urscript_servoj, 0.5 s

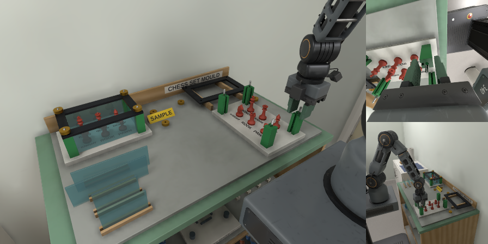R joints 33 22 133 -1 25 58, 335 -179 109, 0 -1 -100, -100 0 0, 33. Torso joints 523. Base. Camera 11 418 495, 70 -41 -58, -52 -85 -1
servoj([0.5729, 0.3787, 2.3155, -0.0202, 0.4438, 1.0143])
rq_move(166)
set_torso([0.523])
set_base([0.000, 0.000, 0.0000])

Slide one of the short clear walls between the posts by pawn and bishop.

servoj([0.3229, 0.1673, 2.4416, -0.0179, 0.5325, 1.2612])
set_base([0.000, 0.000, -0.0003])
